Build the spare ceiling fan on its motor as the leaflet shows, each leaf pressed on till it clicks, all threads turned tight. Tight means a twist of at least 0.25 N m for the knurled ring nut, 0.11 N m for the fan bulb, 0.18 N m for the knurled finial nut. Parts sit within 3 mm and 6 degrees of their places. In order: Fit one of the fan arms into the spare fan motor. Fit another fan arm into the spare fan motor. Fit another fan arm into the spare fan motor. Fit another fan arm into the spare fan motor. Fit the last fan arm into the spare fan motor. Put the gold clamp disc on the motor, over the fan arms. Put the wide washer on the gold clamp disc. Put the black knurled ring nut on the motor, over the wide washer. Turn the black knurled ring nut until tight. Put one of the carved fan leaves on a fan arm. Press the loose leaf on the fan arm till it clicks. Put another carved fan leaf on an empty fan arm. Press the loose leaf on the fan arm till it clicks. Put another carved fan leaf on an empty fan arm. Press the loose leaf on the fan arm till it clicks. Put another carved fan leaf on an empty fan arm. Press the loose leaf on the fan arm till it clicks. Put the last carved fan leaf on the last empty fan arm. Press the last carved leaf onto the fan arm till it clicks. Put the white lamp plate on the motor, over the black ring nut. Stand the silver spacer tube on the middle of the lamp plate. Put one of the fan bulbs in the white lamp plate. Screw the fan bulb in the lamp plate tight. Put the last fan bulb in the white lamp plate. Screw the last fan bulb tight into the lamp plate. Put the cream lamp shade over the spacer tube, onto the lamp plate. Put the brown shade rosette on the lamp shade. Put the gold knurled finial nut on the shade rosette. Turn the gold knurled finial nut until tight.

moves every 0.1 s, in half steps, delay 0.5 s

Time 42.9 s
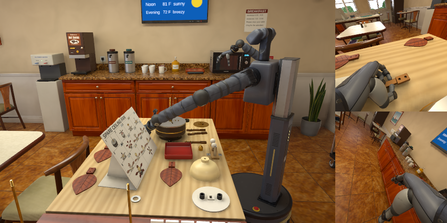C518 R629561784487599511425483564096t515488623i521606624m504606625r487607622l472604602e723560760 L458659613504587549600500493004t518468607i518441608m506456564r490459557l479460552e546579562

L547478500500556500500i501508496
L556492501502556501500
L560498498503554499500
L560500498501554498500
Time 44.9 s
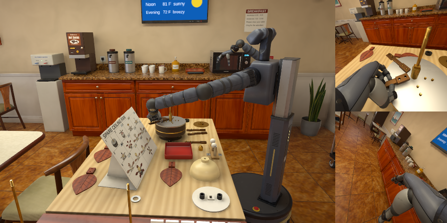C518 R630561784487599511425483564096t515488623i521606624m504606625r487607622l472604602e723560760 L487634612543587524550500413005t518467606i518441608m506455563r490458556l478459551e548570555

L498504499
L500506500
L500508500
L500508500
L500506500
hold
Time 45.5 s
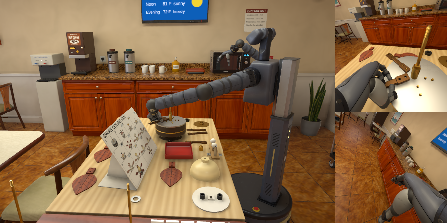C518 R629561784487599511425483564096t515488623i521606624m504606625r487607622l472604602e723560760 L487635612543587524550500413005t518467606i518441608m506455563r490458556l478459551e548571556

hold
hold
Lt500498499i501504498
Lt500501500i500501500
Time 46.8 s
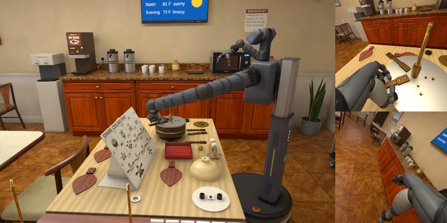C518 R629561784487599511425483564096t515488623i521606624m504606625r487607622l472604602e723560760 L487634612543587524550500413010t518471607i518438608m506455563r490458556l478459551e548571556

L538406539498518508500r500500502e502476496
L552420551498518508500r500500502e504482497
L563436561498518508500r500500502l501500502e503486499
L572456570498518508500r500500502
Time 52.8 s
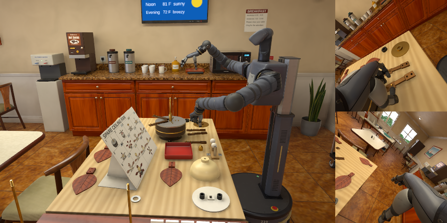C518 R546561732483599501402483508096t515488623i521606624m504606625r487607622l472604602e636560767 L552649623503600500516500401017t517475606i517431607m506456574r490460566l479461560e581577526

L500502500
L501514498
L501528498
L501542498
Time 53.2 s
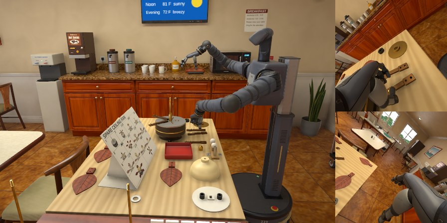C518 R546561732483599501402483508096t515488623i521606624m504606625r487607622l472604602e636560767 L553653627500600500513500401017t517475606i517431607m506456574r490460566l479461560e578581531

L501550498
L501544498
L500530500
L500514500
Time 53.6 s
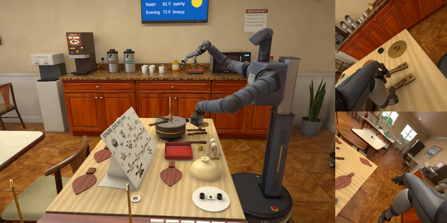C518 R546561732483599501402483508096t515488623i521606624m504606625r487607622l472604602e636560767 L553655626500600500513500401017t517475606i517431607m506456574r490460566l479461560e579581531

hold
L500500500
hold
Lt500496500i500504500
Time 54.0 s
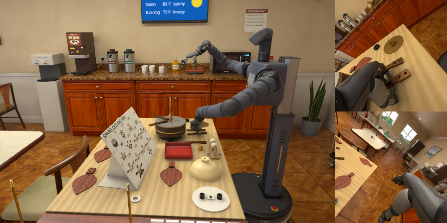C518 R546561732483599501402483508096t515488623i521606624m504606625r487607622l472604602e636560767 L553664626500600500513500401017t517475606i517431607m506456574r490460566l479461560e579586532

Lt500495500i500505500
Li500505500
Li501505500
Lt500499500i500505500
Lt501498500i501505500
Lt501497500i501505500
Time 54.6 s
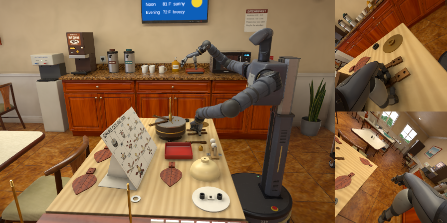C518 R546561732483599501402483508096t515488623i521606624m504606625r487607622l472604602e636560767 L553665626500600500513500401015t517474606i517432607m506456574r490460566l479461560e579587533

Lt500496500i500501500
Lt500499499i500502499l500500499
Lt500497497i500504497m500500498r500500497l500499498
Lt501495496i502507496m500500497l501500497
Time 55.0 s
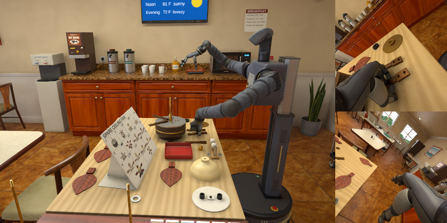C518 R546561732483599501402483508096t515488623i521606624m504606625r487607622l472604602e636560767 L553665626500600500513500401008t517470607i518438608m506456574r490460566l479461560e579587533

Lm500500497r500500497l501499497
Lt500494498i501508497m500500497r500500497
Lm500500497r500500497l501500498
Lm500500497r500500497l500500498
L500496500
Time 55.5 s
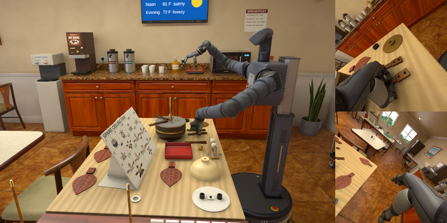C518 R546561732483599501402483508096t515488623i521606624m504606625r487607622l472604602e636560767 L553665626500600500513500401005t517468606i518441608m506456573r490460565l478461559e579587533

L500472500500494500500i502508496m500500497r500499497l500500498e498482495
L500444500500486500500e499468486
L498420499500468500500m500500497r500499498l500499498
L499406497501450498500
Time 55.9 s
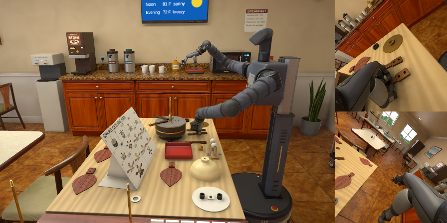C518 R546561732483599501402483508096t515488623i521606624m504606625r487607622l472604602e636560767 L553665626500600500513500401004t518467606i518441608m507456569r490460561l479460556e579587533

L495402488500442500500
L490408476500442500500m500499499r500499499l500499499
L478424456500442500500
L469446436500442500500
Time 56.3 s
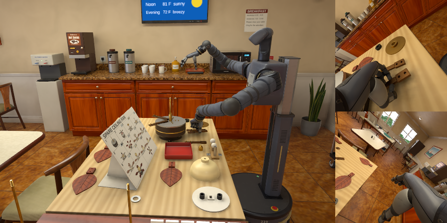C518 R546561732483599501402483508096t515488623i521606624m504606625r487607622l472604602e636560767 L553659626500600500518500402004t518467607i519441609m507456566r490459558l479460553e579584531

L460470422501442498500r499499499
L452488420501440498500e525488470
L438498429498440499500
L424500443498442499500
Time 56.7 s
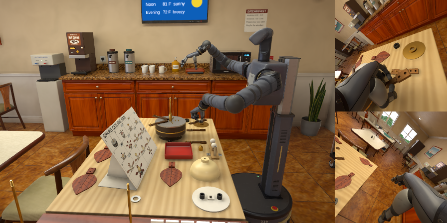C518 R546561732483599501402483508096t515488623i521606624m504606625r487607622l472604602e636560767 L552639624500600500555500416004t518467607i519441609m507456564r490459557l478459552e582579525

L414500466500442500500
L406502484499442502500
L403502498497442501500
L408502507498446499500e446504576
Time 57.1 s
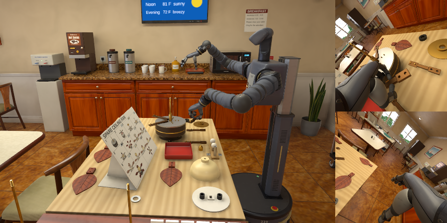C518 R546560732483599501402483508096t515488623i521606624m504606625r487607622l472604602e636560767 L543631608500600501585501448005t518467607i519441609m507455563r490457556l478458551e588576517

L427506509500458500500
L453512507499474502500
L478508502499488502500
hold
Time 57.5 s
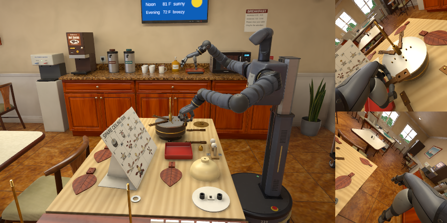C518 R546561732483599501402483508096t515488623i521606624m504606625r487607622l472604602e636560767 L525631599500600501599500490005t518467607i519441609m507455563r490457556l478458551e584577522

L500500500
hold
hold
L502504501500494500500
